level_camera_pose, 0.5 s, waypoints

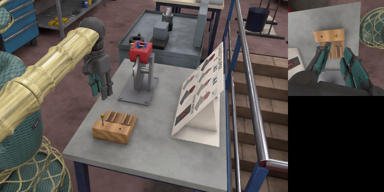R -128 558 812, 10 99 -2, -81 9 58, 35. Camera 753, 3 58 82, 100 -5 0
R468640453510599498419509558035

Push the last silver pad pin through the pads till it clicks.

R468650445501600500422500563035
